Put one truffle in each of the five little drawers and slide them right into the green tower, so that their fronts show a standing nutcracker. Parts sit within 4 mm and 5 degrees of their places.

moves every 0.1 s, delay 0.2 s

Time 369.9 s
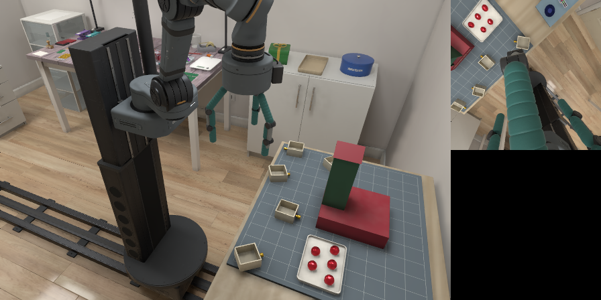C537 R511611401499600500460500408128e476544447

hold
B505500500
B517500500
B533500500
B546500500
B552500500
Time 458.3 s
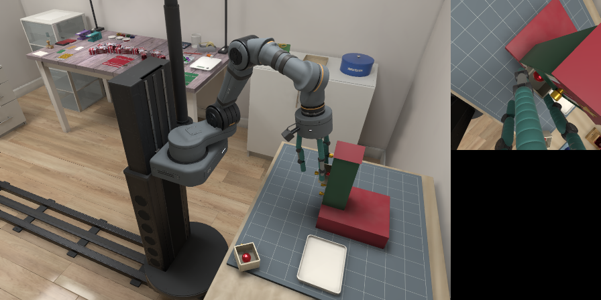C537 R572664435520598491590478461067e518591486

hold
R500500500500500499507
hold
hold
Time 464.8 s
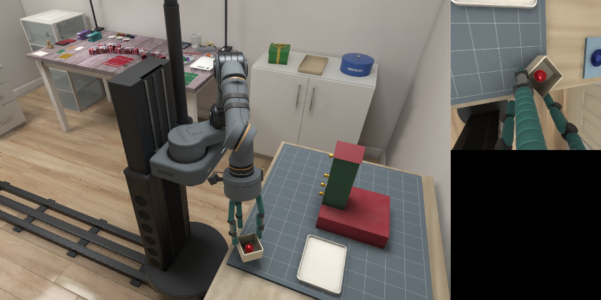C537 R515686395506597478529478407067e505594467

R533474541502479501500
R533475541502479501500
R533475541501479500500
R534476542501478499500
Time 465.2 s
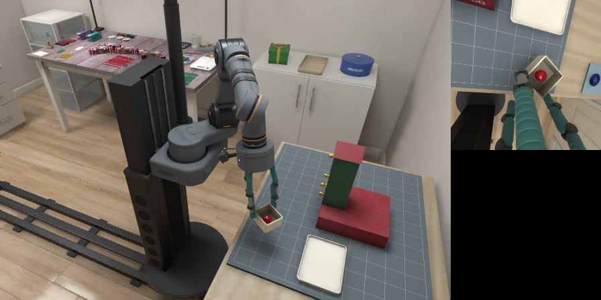C537 R527674410511598482553479418067e506589480

R534476542501478499500
R534477539500479499500
R535478536500480499500
R536481528500483499500
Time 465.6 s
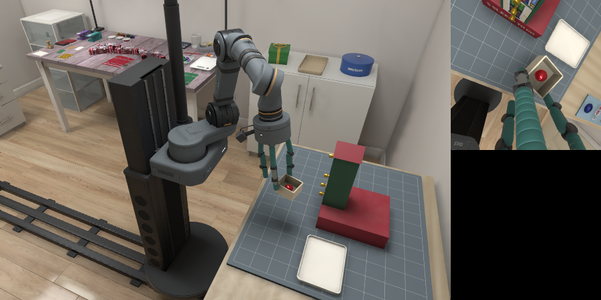C537 R541663428516598486576479439067e506587492

R536485518500487499500
R528492507501493499500
R519498499501497499500
R509500496
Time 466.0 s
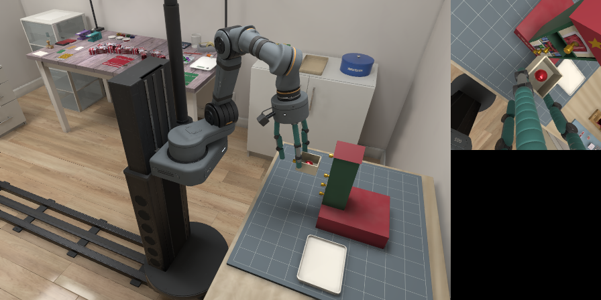C537 R556654440519598490589478460067e507586495

R503500498
hold
hold
hold
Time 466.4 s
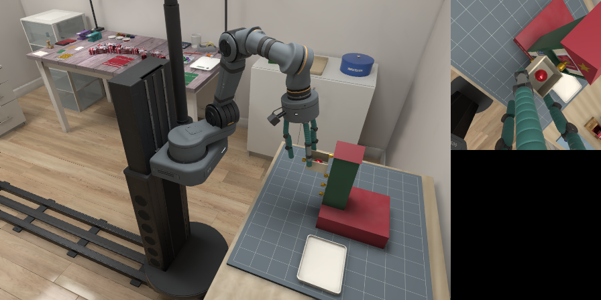C537 R561654440520598491590478462067e510587492

R503500499
R506500497500501500500
R509500496
R510500495
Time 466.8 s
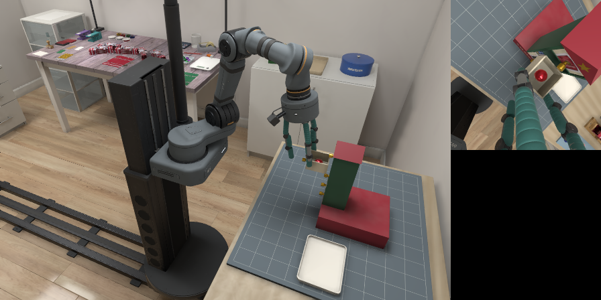C537 R562654439520598491590478462067e510587492

R512500494
R515500494
R516500493
R515500494
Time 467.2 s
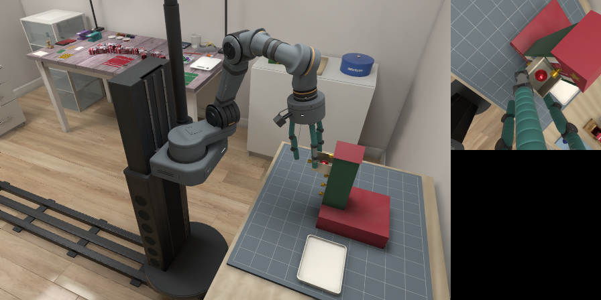C537 R566654437520598491589478461067e514588489

R509500496
hold
hold
hold
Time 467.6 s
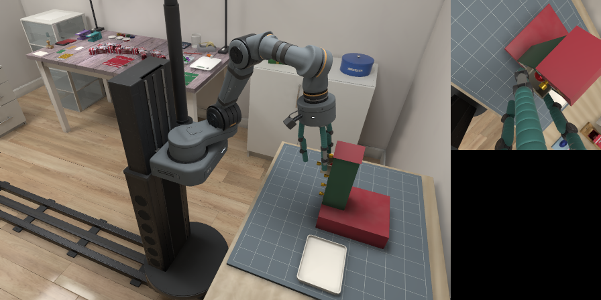C537 R572654435520598491589478461067e518589485

R500500500500500500508
hold
hold
hold
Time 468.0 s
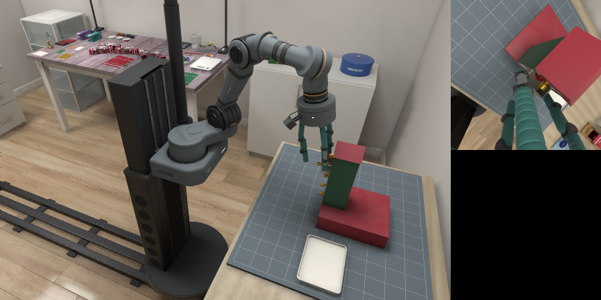C537 R572654435520598491589478461067e518589485

R497500501
R493500503
R490500505500500499500
R489500505500500498500
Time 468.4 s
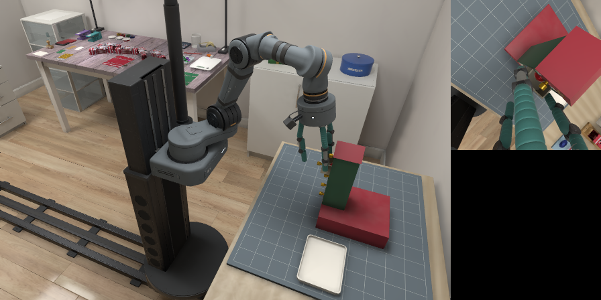C537 R571654435520598491589478461075e518589485

R491501504499500497461
R496502502498500496500
R500502500497500495500
R501502499497500494500
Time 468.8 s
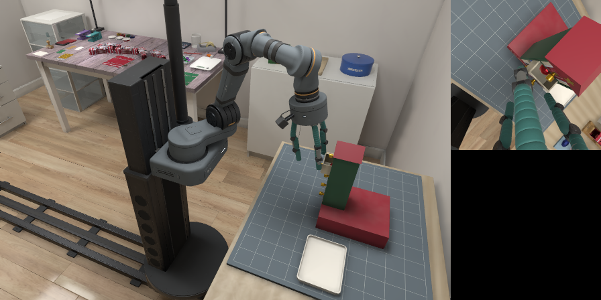C537 R567654437523597490589475461074e513588489

R502502499497500495500
R505501498
R508500496
R510501495e508505493
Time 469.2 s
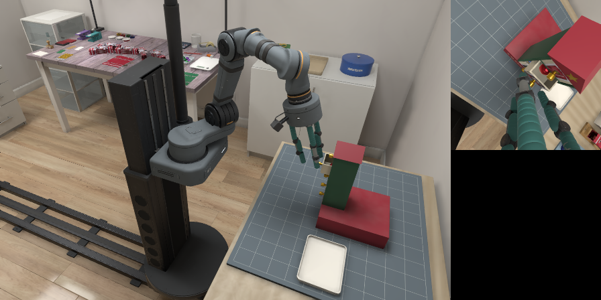C537 R568655437531594486586466462043e509587494

R510501496e508505493
R510500497e507504494
R509499496e506503495
R508500496
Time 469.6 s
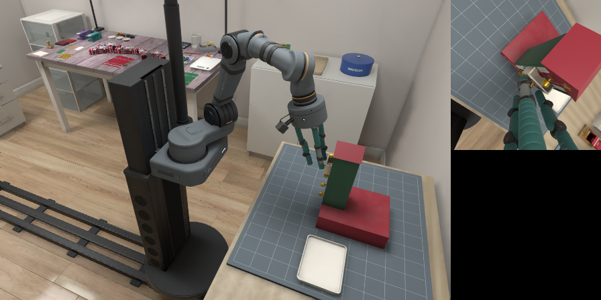C537 R571655435530594486586466462036e512588491

R506500497
R504500498
R503500499
hold
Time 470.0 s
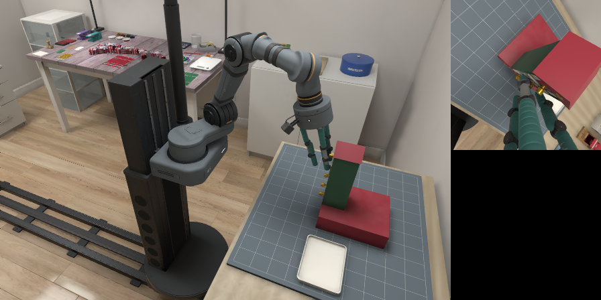C537 R575655434530594486586466462036e514590489

hold
R493499503
R484498507
R471494512
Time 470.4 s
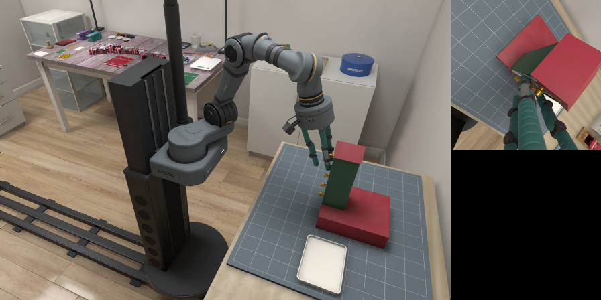C537 R575655434531594486586466462036e515590489

R461490517500500500540
R457485519501500500540
R459482518501500501540
R469485513500500501540
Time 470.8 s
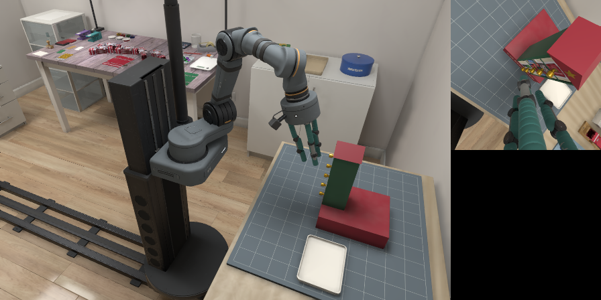C537 R564653438532594486586465463037e506587497

R480491508501500501540
R490496504501500502540
R497499501501500502540
R500500500500500501540
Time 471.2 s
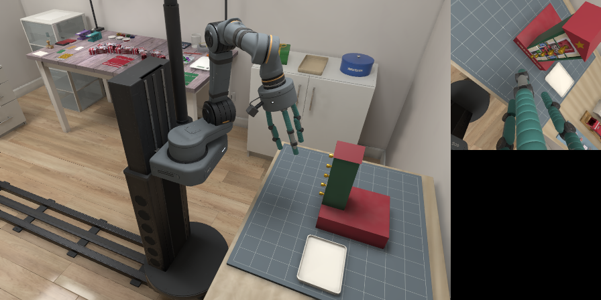C537 R551647444532593486586464463067e498585506

R500500500500500500540
R500500500500500500534
hold
hold
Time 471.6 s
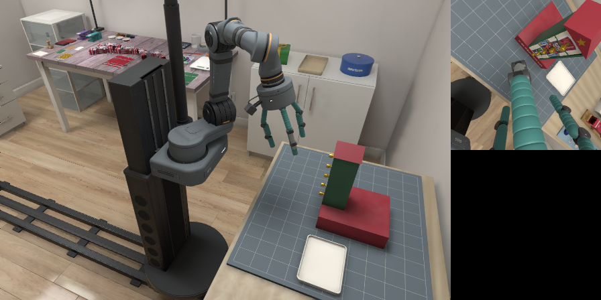C537 R550646445531594486586466463103e498585506

hold
hold
hold
hold
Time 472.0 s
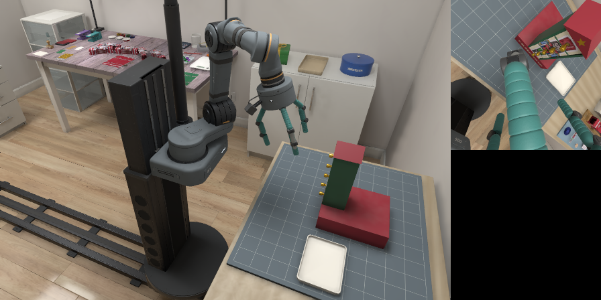C537 R550646444531594486586466463128e498585506

hold
hold
hold
hold
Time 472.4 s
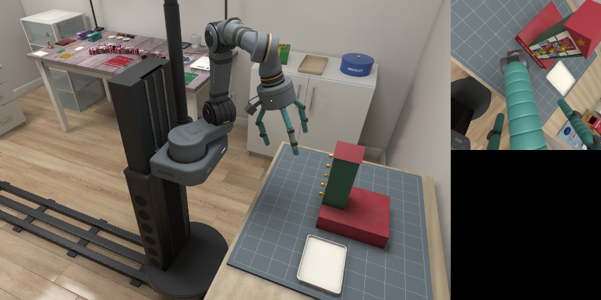C537 R550646444531594486586466463128e498585506

hold
hold
hold
hold
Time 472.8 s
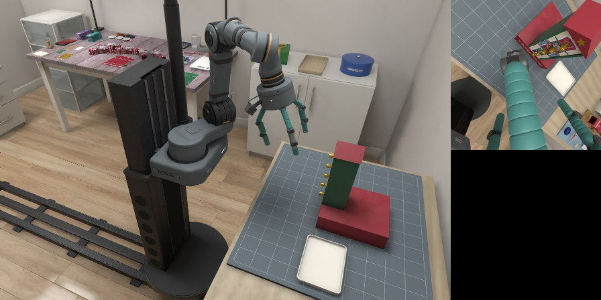C537 R550646444531594486586466463128e498585506

done
